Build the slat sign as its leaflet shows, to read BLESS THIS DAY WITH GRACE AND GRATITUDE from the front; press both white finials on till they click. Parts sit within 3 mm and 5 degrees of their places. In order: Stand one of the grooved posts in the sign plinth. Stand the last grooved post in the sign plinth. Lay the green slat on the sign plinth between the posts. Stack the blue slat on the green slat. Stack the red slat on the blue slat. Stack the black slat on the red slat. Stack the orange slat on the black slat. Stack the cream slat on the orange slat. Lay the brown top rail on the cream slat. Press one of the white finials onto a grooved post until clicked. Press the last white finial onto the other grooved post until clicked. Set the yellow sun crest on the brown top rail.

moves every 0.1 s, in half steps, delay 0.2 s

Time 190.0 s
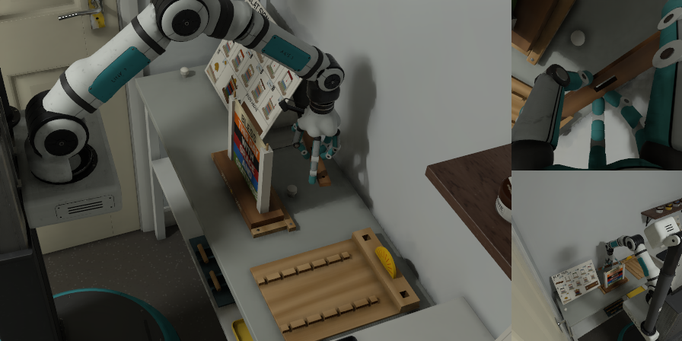C543 R545802592501600500598499518024t500478647i600467640m509517645r491517645l403469641e464684562

R435420490502490501500i499500500r500487495l501500500
R433424490499488502500i498501501m501486495r499487495
R429428490499488502500i496501502l501500500
R427432489499490502500i496501502r499486494l503501501
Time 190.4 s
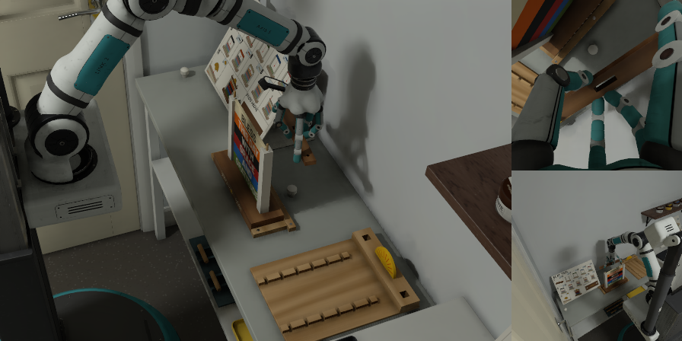C543 R532784590501600500597499526024t500478647i597469642m510517645r490517646l409470644e449671557

R425438489499492502500
R429446490499492502500t500518490i497501501m502486494r498486495
R443466491499492502500
R458488493499494502500i497501501r497487496
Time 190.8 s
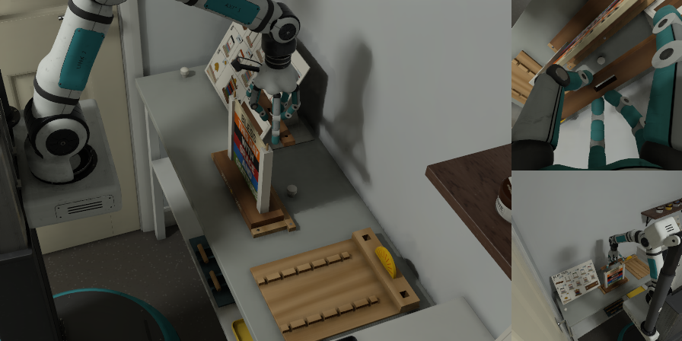C543 R516769588500600500594500533024t500478647i593470644m510516646r490516645l410471645e432661552

R476506495
R491516496m503487495r497487495
R497512497502500501500
R499502497m504486495r496487495
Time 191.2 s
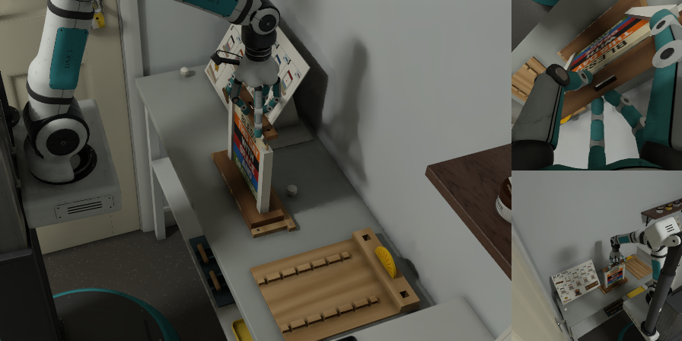C543 R507766587500600499593500538024t500478647i590471645m510516645r490516646l411471645e424658549

R499498497
hold
Rm505487496r495487496
R499502497506498507500
R500506496511498511500
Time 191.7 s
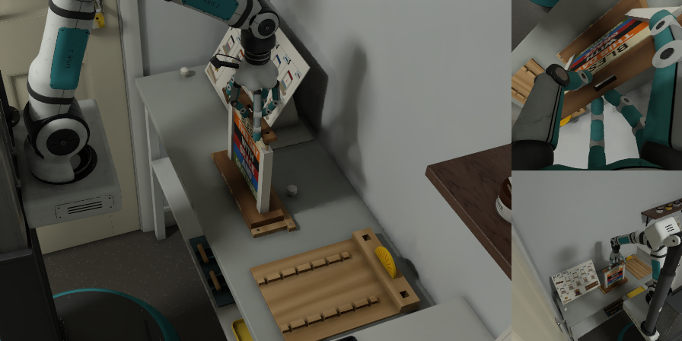C543 R506767587500600500593500538024t500477647i589471645m510516645r490516645l411471645e424658549

R501508496
R499506497
R497506497
R499506497
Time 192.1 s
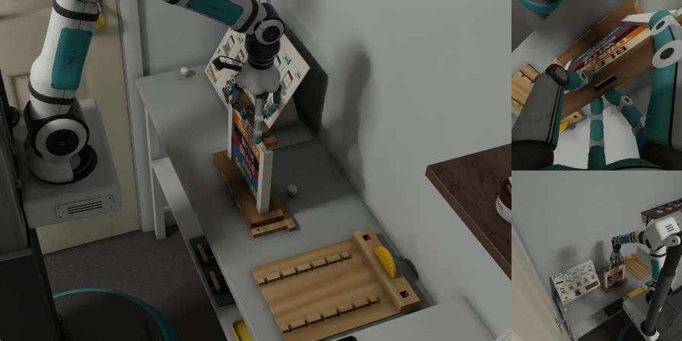C543 R507769587495600505592503538025t500477647i589471645m511516646r489516646l411471645e427659549

R499506497
R499506497t500520489m505487496r495487496
R499506497
R499506497
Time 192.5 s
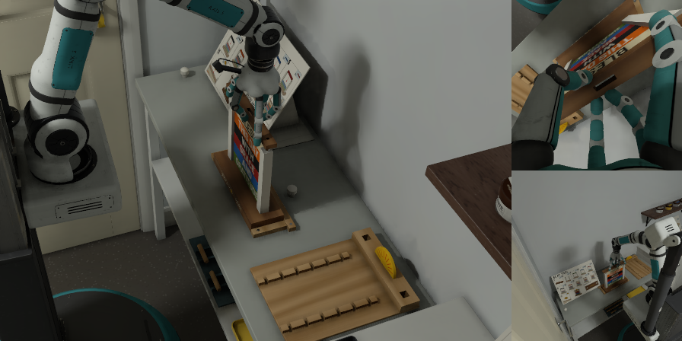C543 R506771587495600505592503538025t500477647i589471645m511516646r489515646l411471645e427659549

hold
hold
hold
hold
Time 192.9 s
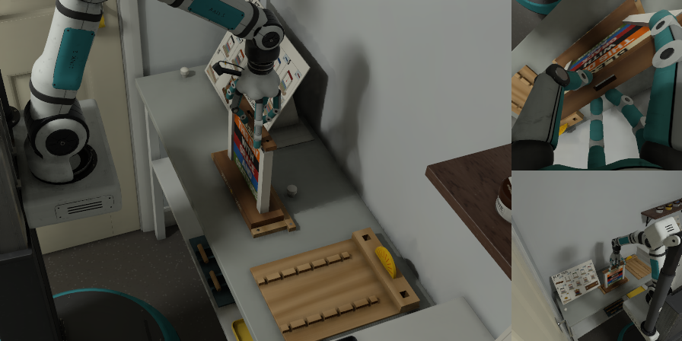C543 R506772587495600505592503538025t500477647i589471645m512516646r488516646l411471645e428659550

R499506497
R499512497
R499514497
R497514497
R497508497
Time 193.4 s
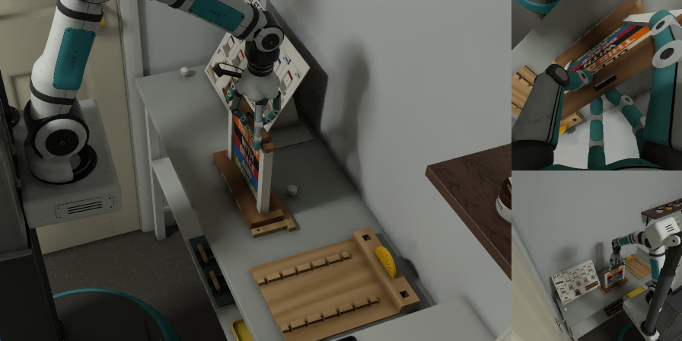C543 R507774587495600505592503538025t500477647i589471645m512516646r488516646l411471645e429660550

hold
hold
Rt500516491m502488495r498489496
Rt500509496i499500501m508496501r492497501
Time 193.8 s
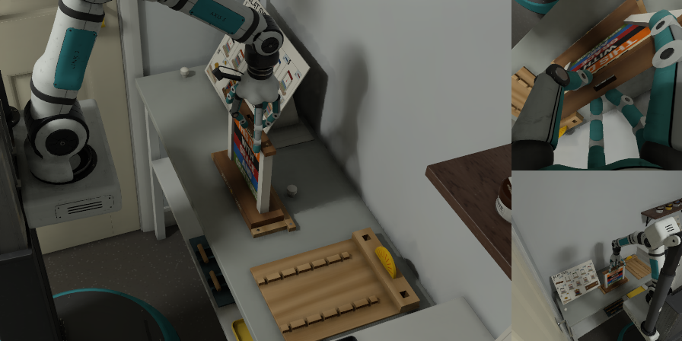C543 R506776587495600505592503538025t500477647i589471645m512516646r488516646l411471645e430660550

Rt500484505i498501501m518518507r481521507l502501501
Rt500450504i497501501m530538506r467543505l503501501
Rt500438500i497501501m533551500r467551499
Rt500450496i498501501m522537498r479536497l502501501
Rt500474495m516527494r486524494
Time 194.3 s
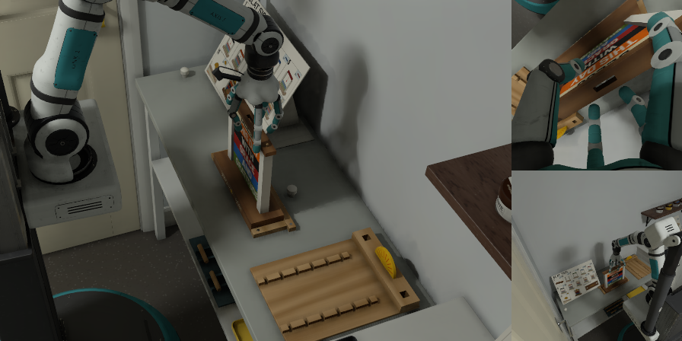C543 R506776587495600505592503538086t500449653i587472646m532537653r466541654l413472646e430660550

Rt500490497m508513495r493511496
Rt500496498
R499496497t500501499i498501500m501502498r499501498l502501500
R500486496t500505499i495502500m498497499r503497499l506502500
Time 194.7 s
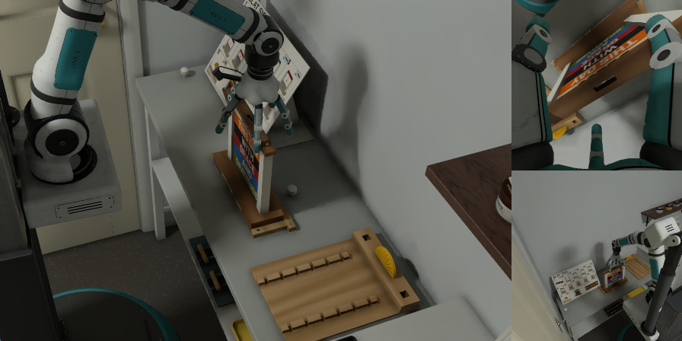C543 R506776587495600505592503538158t500411647i586472646m552571648r448571648l414472646e430660550

R499472497t500509500i492502500m495494500r505494500l509503500
R496462505502496501500t500511500i490503500m494492500r506492500l510503500
R492458516502492501500t500510500i490503500m494491500r506491500l510503500
R482472542503486499500t500507500i490503500m494491500r506491500l510503500
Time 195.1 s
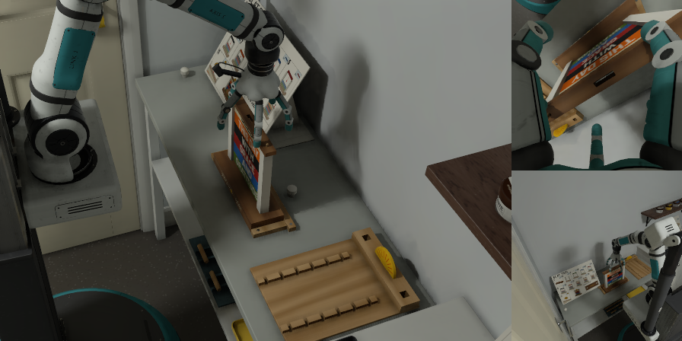C543 R506772587495600505592503539150t500417647i579474647m549568647r451568647l421475647e428659550

R470490568503478497500t500505500i490503500m494491500r506491500l510503500
R461498586506472496500t500505500i489503500m493491500r507491500l511503500
R457498595508470497500t500506500i489504500m493491500r507491500l511504500
R457498597508470497500t500507500i489504500m493491500r507491500l511504500
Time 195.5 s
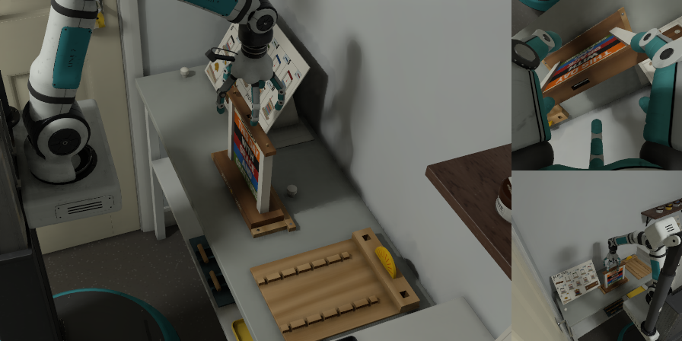C543 R502768599496600506586501551127t500427647i567478647m542557647r458557647l433478647e425659551

R457498595508470497500t500508500i489504500m493491500r506491500l511504500
R457498595508468497500t500508500i489504500m493491500r507491500l511504500
R457500595508468497500t500508500i489504500m493491500r507490500l511503500
R457504597508470497500t500509500i489504500m493490500r507490500l511503500
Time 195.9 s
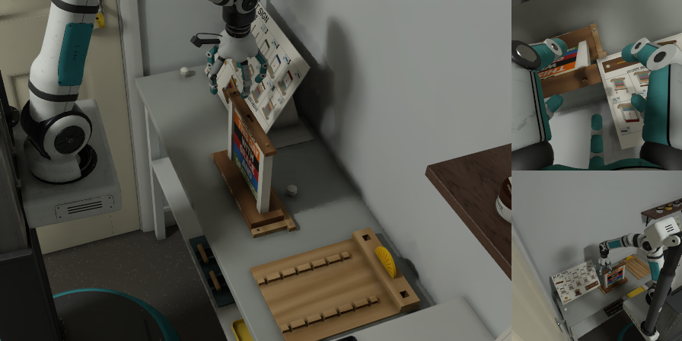C543 R493767621497599510572495570104t500436647i554482647m534547647r466546647l446483647e424659556

R457510595508470497500t500509500i489503500m493490500r507490500l512503500
R460518594508468497500t500510500i488503500m493490500r507490500l512504500
R461526592508466497500t500510500i488504500m493490500r507490500l512504500
R460538588508468497500t500511500i488504500m493490500r507490500l511504500
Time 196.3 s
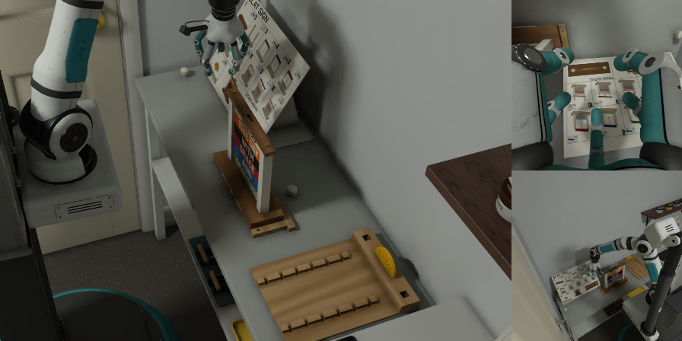C543 R483769644497599514553490584078t500446647i542487647m526536647r474535647l459486647e425662564

R462546584508468497500t500511500i488504500m493490500r507490500l511504500
R463554580508468497500t500511500i494502500m496495500r504495500l505502500
R466560579508470495500t500511500i495502500m497495500r504496500l505502500
R466562577508470495500t500511500
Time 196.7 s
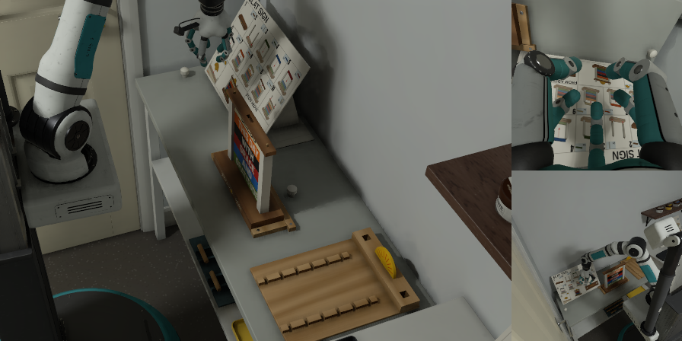C543 R475779664495598517529485594052t500459647i528491647m518525647r482524647l471491647e428667577

R466562577508470497500t500502499i496501499m498497499r502497499l503501499
R467562575508470497500t500506497i489503495m493491495r506491495l511503495
R467564575508468497500t500503500i499500500m499500500r500499500l501500500
R467564575508468497500t500503500i498501499m498498499r501498499l502501499
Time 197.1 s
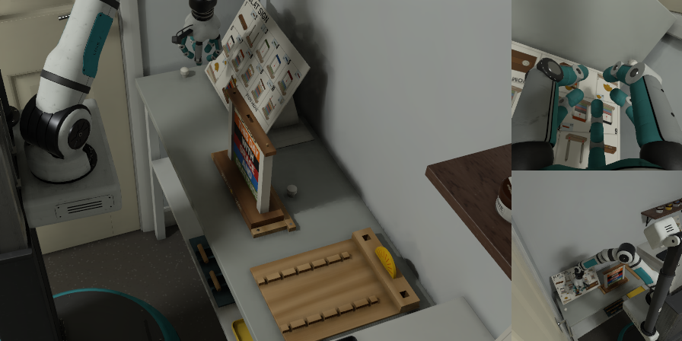C543 R467793682494598520506480598040t500469647i525492647m515521647r485521647l475492647e430677590

R466562577508470495500t500506498i493502497m495494497r505494497l507502497
R467562575508470495500t500500501i503499501m502502501r498503501l497499501
R468562573508470497500t500500501i502499501m502502501r499502501l498499501
R472562567507474498500t500499502i507498503m505506503r495506503l493498503
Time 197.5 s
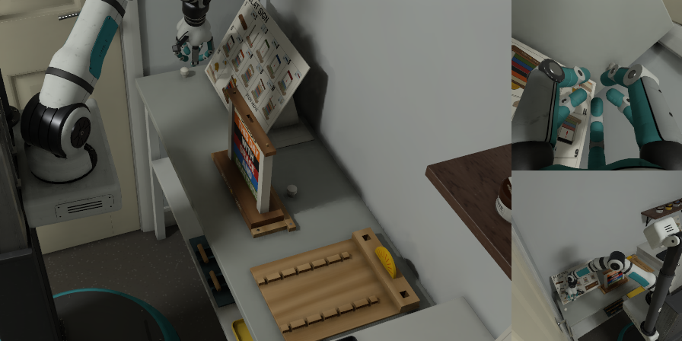C543 R460808700492597523482476595027t500474645i518494644m511516644r489516644l481494644e431690604

R477558555505480498500
R485546533503488497500
R492530514
R499512502
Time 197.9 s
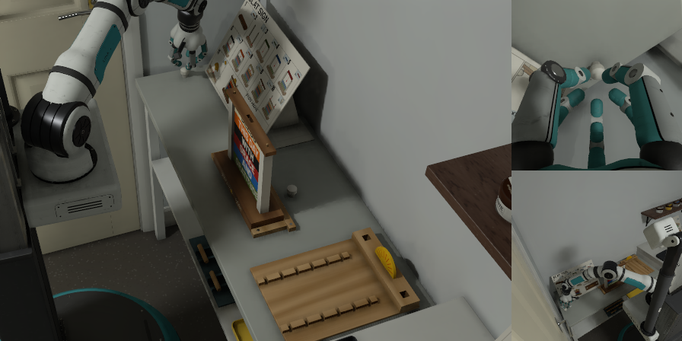C543 R454821714489596524464473590036t500474647i524492647m515520647r485521647l476492646e431707615

R501502498
hold
hold
R499506497502500501500
R498514499
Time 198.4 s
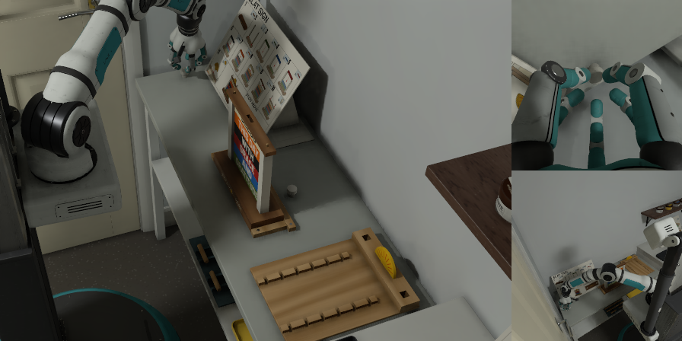C543 R454824715490596525464473589036t500474647i524492647m515521647r485521647l475492646e430711617

R497524501
R496530505
R497528503
R497518503503500499500
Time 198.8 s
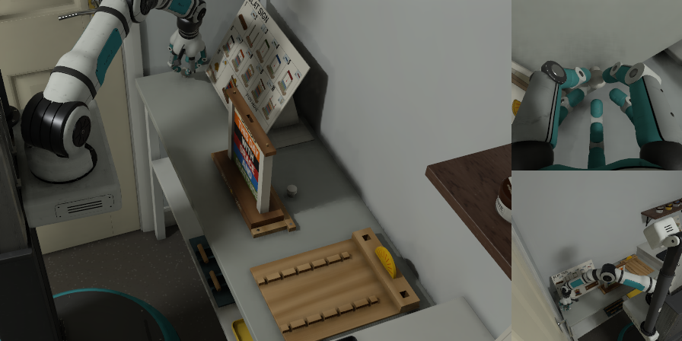C543 R454828716489596526464472589036t500474647i524492647m515521647r485521647l475492646e431714617

hold
hold
hold
R499498497
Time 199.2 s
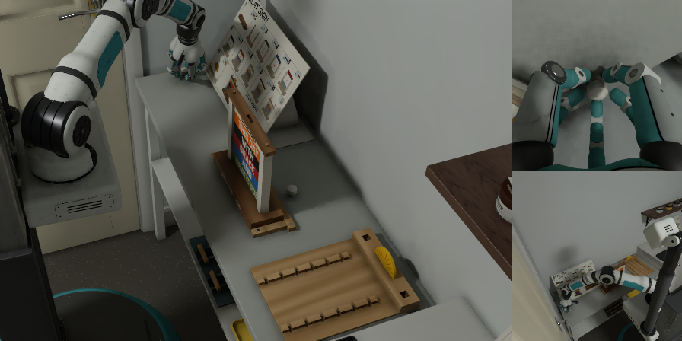C543 R453833717489596526464472589036t500474647i524492647m515521647r485521647l475492646e431717619

Rt500502500i498501500m499498500r501498500l501500500
Rt500505500i495502500m497496500r503496500l505501500
Rt500505500
R497496497t500505500i495501500m497496500r504496500l505502500
Rt500505500i495501500m497495500r504496500l505502500
Rt500505500i495501500m497495500r503495500l505502500
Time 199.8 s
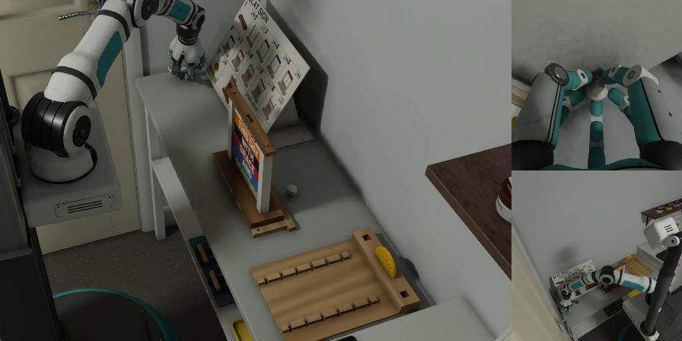C543 R453833717490596526464472589029t500478647i521493647m513518647r486518647l478493647e431717619

Rt500500499i499500499m499499499r500499499l505502499
Rt500510495i486505492m491488492r509487492l513504493
Rt500520487i474509481m483477481r517477481l525508482
R500486500t500527482i465512472m478471472r522470472l534511472
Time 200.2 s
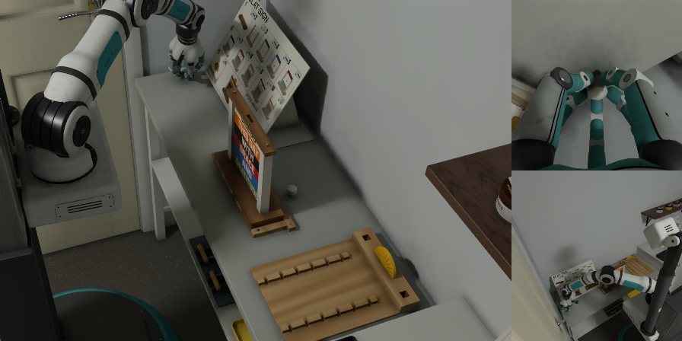C543 R453833716490596526464472589025t500480648i519494648m512516648r488517648l481494648e431717619

R501470496t500525483i466511473m478472473r521471473l533511473
R505452482500502500500i467511474m478472474l532510474
R511444466503506499500t500524484r521472474
R518440441503512497500
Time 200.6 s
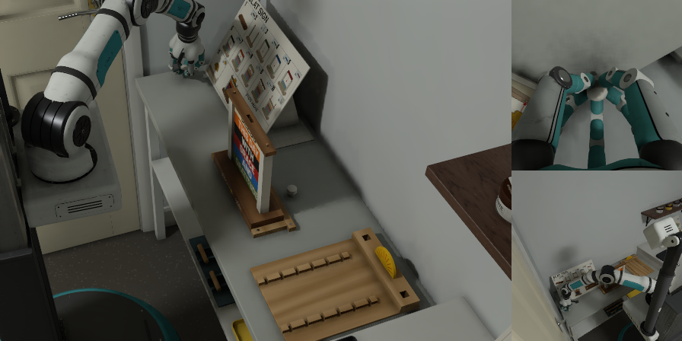C543 R453830717490596526464472589020t500482646i517495646m512514646r489515646l483495646e431715618

R524442419504516495500
R528442410506518496500
R530444409506518496500
R530444409504518495500
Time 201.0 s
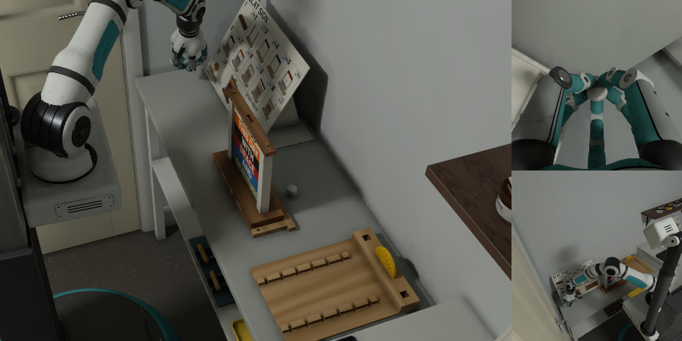C543 R457818705494595530470470591020t500482646i517495646m512514646r489515646l483495646e430697609

R529444408504518495500
R529444408504518495500
R530444409504518495500
R530442411506518496500m477473474
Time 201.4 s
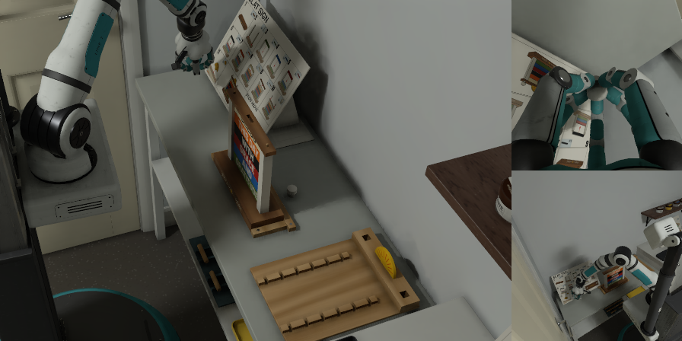C543 R464805685502594535482466592020t500482646i517495646m512514646r489515646l483495646e429679594

R528442410506518496500
R529444408504518495500
R530444409504520495500
R530444409504520495500
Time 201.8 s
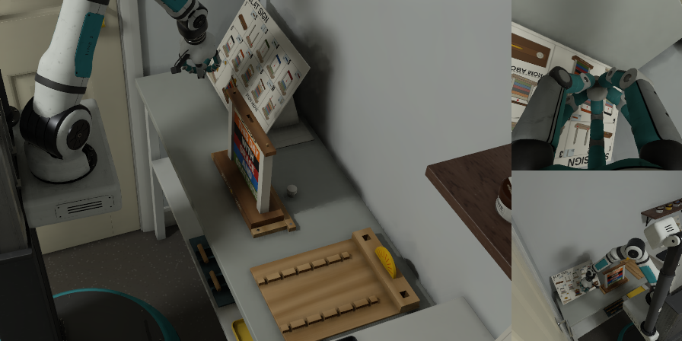C543 R471793665510592538494462592020t500482646i517495646m511514646r489515646l483495646e425666576

R530444411504518495500
R530444411504518495500
R530444409504518495500
R530442409506518496500
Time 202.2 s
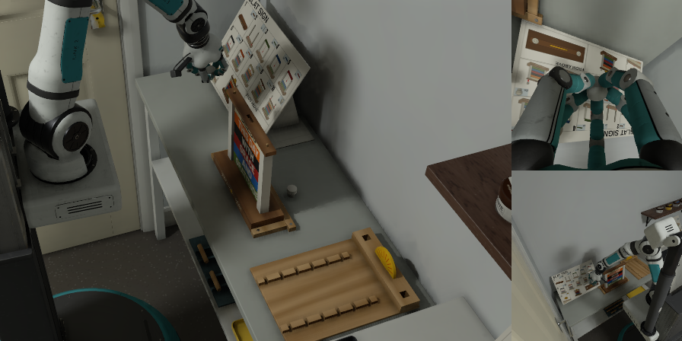C543 R478781645519590540506458591020t500482646i517495646m511514646r489515646l483495646e418658559

R530444411506518496500
R528448414504518495500
R527454423503516497500
R526476443501512496500
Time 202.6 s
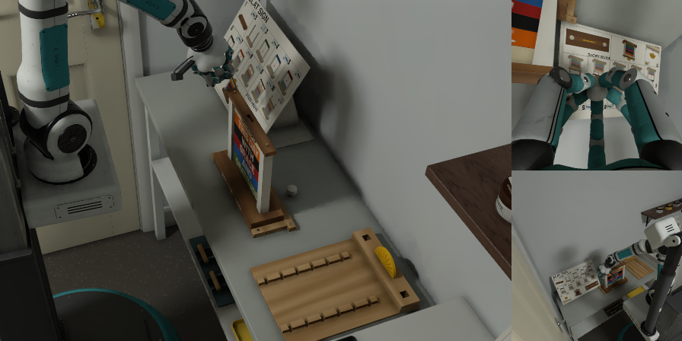C543 R484769625528587541517454587020t500482646i517495646m511514646r489515646l483495646e406655543

R522500465501508496500
R516516487m477474475l533509474
R511522500500502500500
R506516502
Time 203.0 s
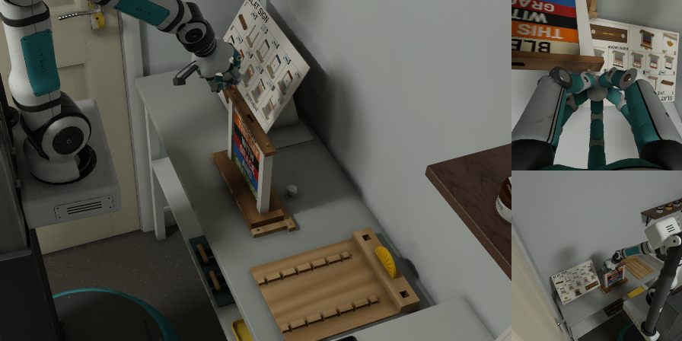C543 R490763613534585540523451584020t500482646i517495646m511514646r489515646l483495646e400655537

hold
hold
hold
R501504496
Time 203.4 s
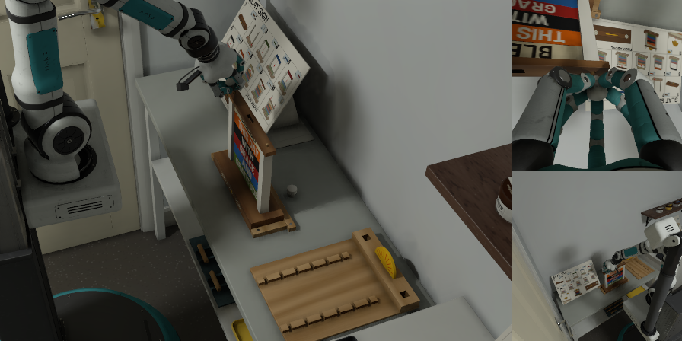C543 R491767613534585540524451584020t500482646i517495646m511515646r489515646l483495646e402655539

R504508495500502500500
R504508495
R501504496
R501502498
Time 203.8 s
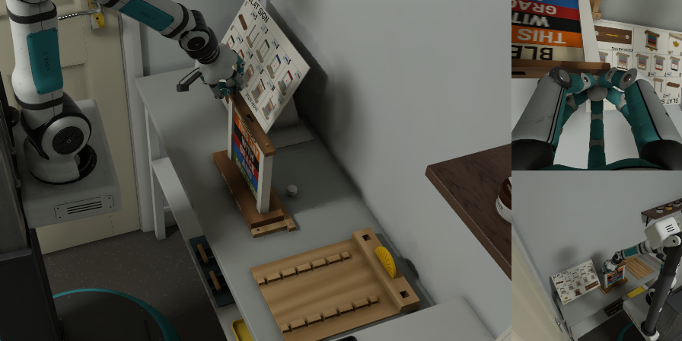C543 R492768613534585540525451584020t500482646i517495646m511515646r489515646l483495646e403655540

R502502501
R504500501499500504500
R504498501495500507500
R506498502489498513500
